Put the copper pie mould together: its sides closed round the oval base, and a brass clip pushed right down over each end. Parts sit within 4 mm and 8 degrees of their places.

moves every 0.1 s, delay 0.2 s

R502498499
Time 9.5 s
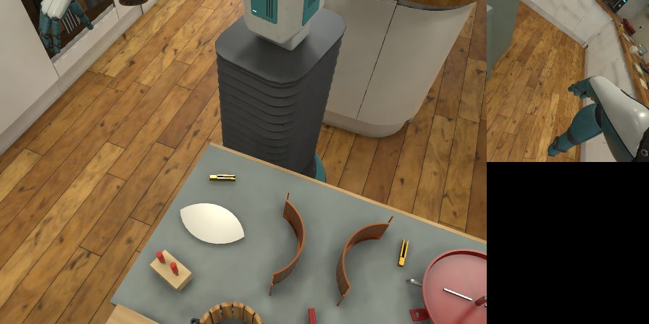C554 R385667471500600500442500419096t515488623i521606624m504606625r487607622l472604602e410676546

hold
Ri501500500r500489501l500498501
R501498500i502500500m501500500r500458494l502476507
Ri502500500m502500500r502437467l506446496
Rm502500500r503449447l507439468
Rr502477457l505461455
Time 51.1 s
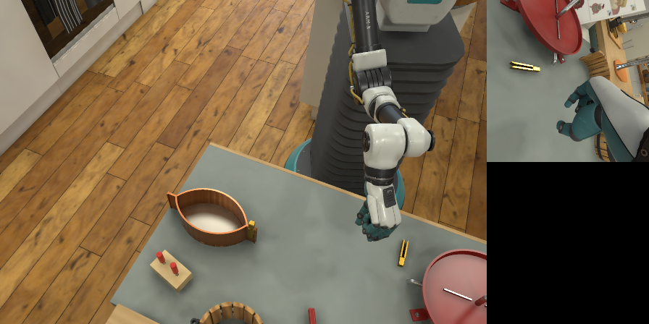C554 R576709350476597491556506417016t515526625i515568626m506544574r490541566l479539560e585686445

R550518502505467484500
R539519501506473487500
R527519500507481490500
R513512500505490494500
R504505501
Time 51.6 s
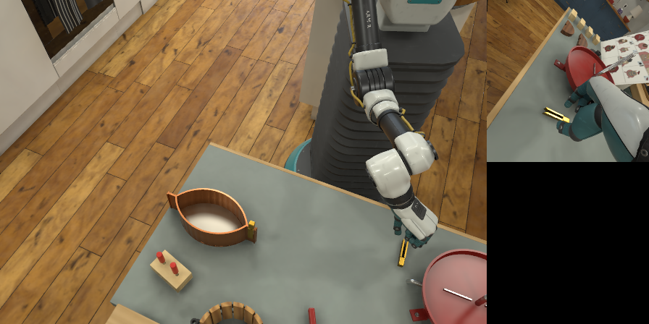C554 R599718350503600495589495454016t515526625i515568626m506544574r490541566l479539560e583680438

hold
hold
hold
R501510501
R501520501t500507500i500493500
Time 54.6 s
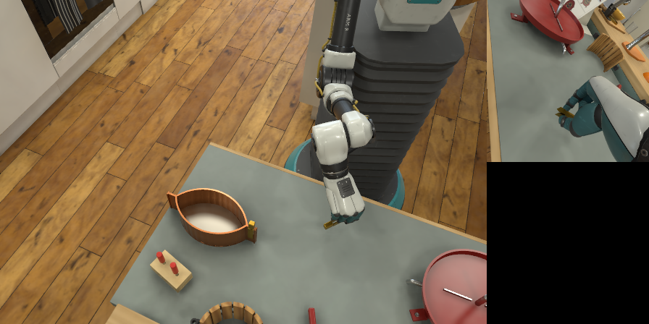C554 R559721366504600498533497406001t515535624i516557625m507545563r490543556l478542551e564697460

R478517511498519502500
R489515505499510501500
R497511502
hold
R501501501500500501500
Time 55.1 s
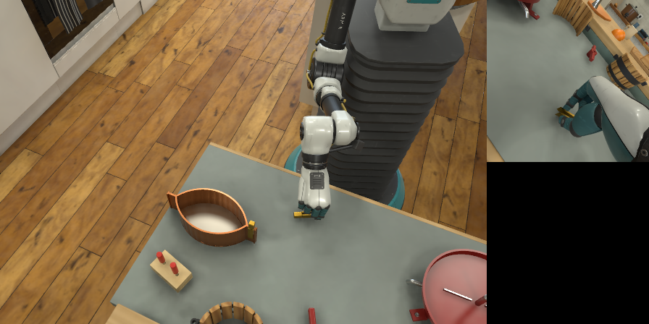C554 R545729371501600494500494400001t515535624i516557625m507545563r490543556l478542550e560702474

hold
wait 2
Rt501507498i501493497
Rt499500500i500499500
Rt500498500i500502500
Rt500496500i499504500
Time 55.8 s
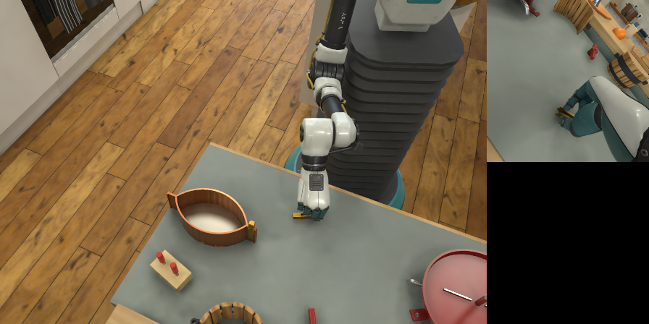C554 R545730372500600494500494400002t515535624i516558625m507545563r490543556l478542550e560702474

Rt500495500i499506500m500500502r500499502l500499501
Ri499505500m500498506r500496504l501498505
Rm500499504r500499505l500499504
Rt501500500m500499507r500499503l501499506
R501492501500500499500t501497500i500503500r499501504
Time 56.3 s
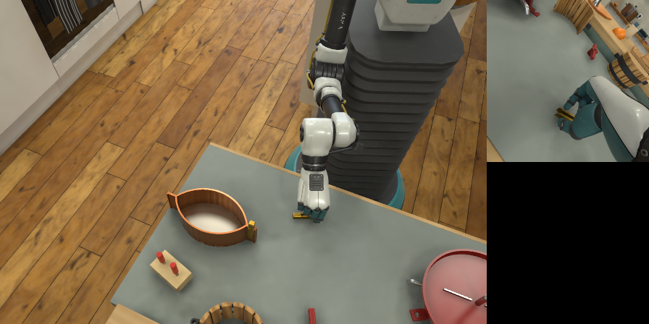C554 R545729372500600494500494400010t514530624i515564626m507545565r490542557l478541552e560702474

R500480501500500498500m499500505l501499504
R496473500500498495500t500497500r500501503
R492475499500496489500m500500502r500500502
R488481499501495484500
R486486499502495481500m500500501r500499501
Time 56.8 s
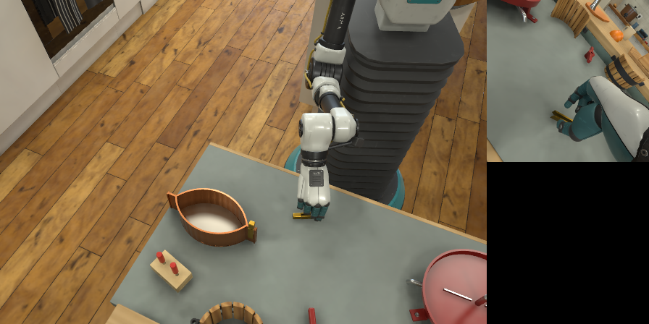C554 R545723371505600494501494400014t515526624i515567626m506544573r490542564l479539559e553700472

R484490499503496479500r500499501
R483492500503498476500
R483494500503501474500r500499501
R482498501503504473500
R483504501502506475500
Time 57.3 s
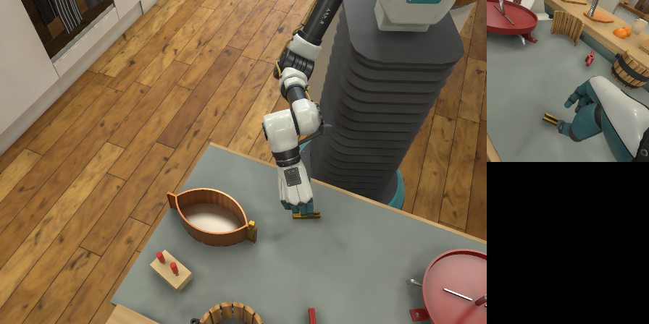C554 R538717371540592499506497400015t515526624i515568626m506543574r490540565l479539559e529690472

R486510501501507480500
R492511501500506487500
hold
hold
hold
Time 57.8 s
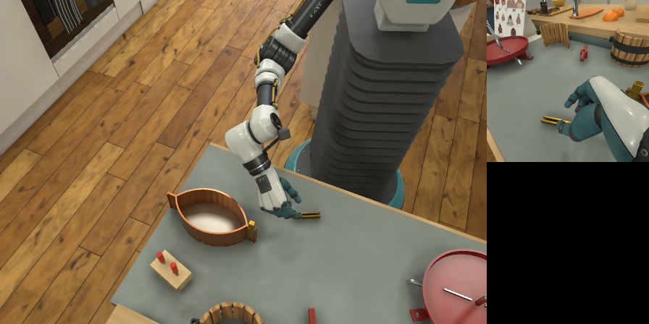C554 R532720371568573496496499400015t515526624i515568626m506543574r490540566l479539559e522686474

hold
R501506501500499500500
R501514501
R501517500
R501516500t500505500i500494500
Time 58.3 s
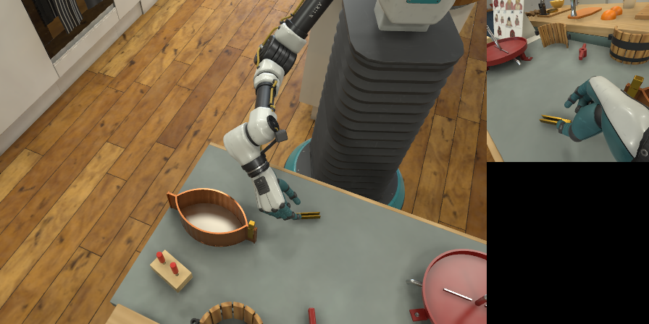C554 R532723371568573497497499400015t515526624i515568626m506543574r490540566l479539559e523686474

R502514501
R502511501t500505500i501493500
R501506501t500504500i501493500
Rt500504500i501494500
Rt500504500i501493500
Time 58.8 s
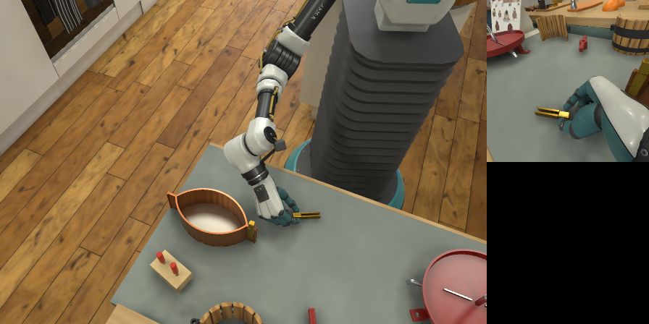C554 R532730371568573497496499400006t515531624i516561626m506544574r490540566l479539559e525687472

Rt499501500i500497500
Rt500506498i501493497r500500499
Rt501511496i502488495m500500497r500500497l500500498
Rt500509497i501492496
Rt500507498i501494498m500500497r500500497l501500497
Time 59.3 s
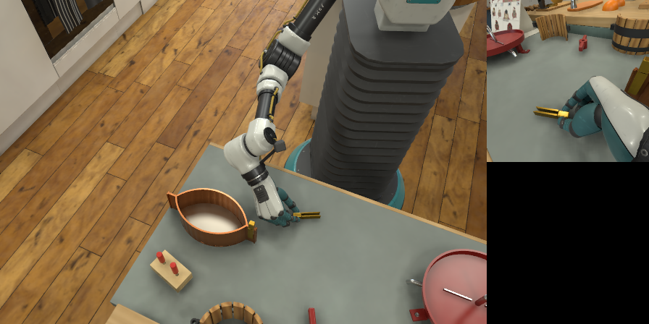C554 R532730371568573497496499400002t516533624i516556626m506544573r490540565l479539559e525688472

Rm500500497r500500497
R501495501t500506498m500500497l501501498
R499484502499499501500m500500497r500501497l500500498
R494470503498499503500
R482461503498498510500m500500497l500501498
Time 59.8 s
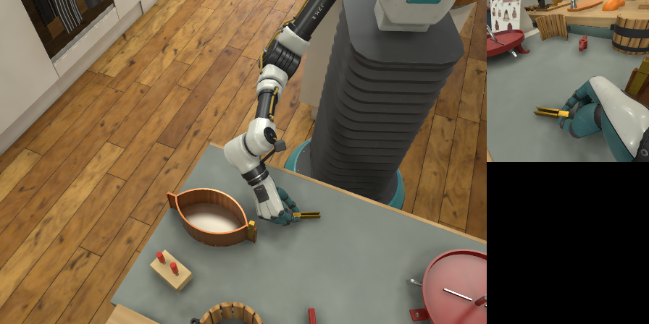C554 R532730371568573497496499400002t515533624i517556626m506544569r490540561l479540555e525688472

R469460504498498518500t501507498r500501499
R455462504499500525500t501509498i501491497m500501497r500501498
R446466505501503530500t501510497i501490496l500501498
R441465505502506534500t501511497i501489496m500501498r500501498
R442464504502508535500t502513496i502487495
